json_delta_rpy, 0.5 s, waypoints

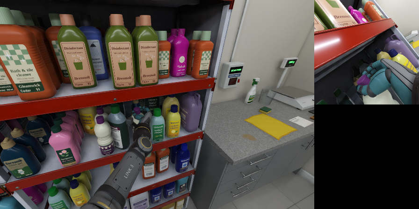R 513 -81 1258, 99 13 -2, 13 -99 9, 25, tips 12 20 104, 19 57 105, 6 57 105. Base. Head -31 29. Camera 17 113 1584, 75 -45 -49, -52 -86 0

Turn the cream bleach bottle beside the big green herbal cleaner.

{"arm": {"position": {"x": -1.0, "y": -1.7, "z": 0.5}, "rotation": {"roll": 0.0, "pitch": -0.4, "yaw": 22.2}, "grip": 0.12, "thumb": {"thumb_x": 3.7, "thumb_y": 18.0, "thumb_z": -5.1}, "index": {"index_x": -0.6, "index_y": -8.0, "index_z": -1.9}, "middle": {"middle_x": -1.0, "middle_y": -7.2, "middle_z": -2.2}}, "base": {"forward": 0.0, "left": -0.1, "turn_left": 0.0}, "head": {"pan": 0.1, "tilt": 0.0}}
